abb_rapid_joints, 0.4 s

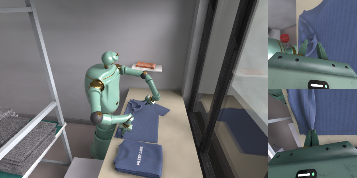R joints 70 62 -97 112 110 -88 156, 317 -281 846, -30 9 -95, 94 18 -28, 2. L joints 87 18 -121 66 159 -125 -13, 395 211 886, -68 28 -68, 69 -7 -72, 32. Torso joints 363. Base. Camera 726 -1291 1877, -26 84 -47, 96 30 1
T_ROB_R: MoveAbsJ [69.8,61.7,-97.0,112.3,109.7,-88.1,156.2], vmax, fine, tool0;
T_ROB_R: g_MoveTo 2.1;
T_ROB_L: MoveAbsJ [87.3,18.2,-120.5,66.5,159.0,-124.5,-12.8], vmax, fine, tool0;
T_ROB_L: g_MoveTo 32.1;
Set_torso [363.4];
Set_base [0.0,0.0,0.0];

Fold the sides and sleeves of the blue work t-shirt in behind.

T_ROB_R: MoveAbsJ [72.3,55.0,-98.9,100.7,122.6,-97.2,155.0], vmax, fine, tool0;
T_ROB_R: g_MoveTo 0.0;
T_ROB_L: MoveAbsJ [87.3,18.1,-120.5,66.4,159.0,-124.5,-12.9], vmax, fine, tool0;
Set_base [-0.2,-0.1,0.0];
